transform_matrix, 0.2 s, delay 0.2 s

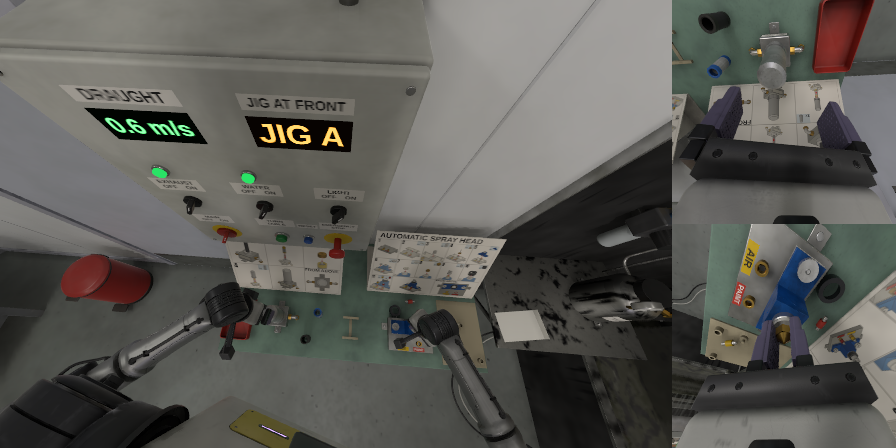R 319 -236 105, 0 0 -100, 58 82 0, 17. L 195 264 245, 0 0 -100, 0 100 0, 94. Base. Camera 218 20 938, 41 14 -90, 32 -95 0
right matrix: -0.816 0.578 -0.003 0.319 0.578 0.816 0.002 -0.236 0.004 0.000 -1.000 0.105; gripper: 0.017
left matrix: -1.000 -0.002 0.000 0.195 -0.002 1.000 -0.002 0.264 0.000 -0.002 -1.000 0.245; gripper: 0.094
base: 0.000 0.000 0.000

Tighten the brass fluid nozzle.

right matrix: -0.069 0.998 -0.001 0.321 0.998 0.069 0.004 -0.236 0.004 -0.001 -1.000 0.106; gripper: 0.008
left matrix: -1.000 -0.002 0.001 0.196 -0.002 1.000 -0.003 0.264 -0.001 -0.003 -1.000 0.245
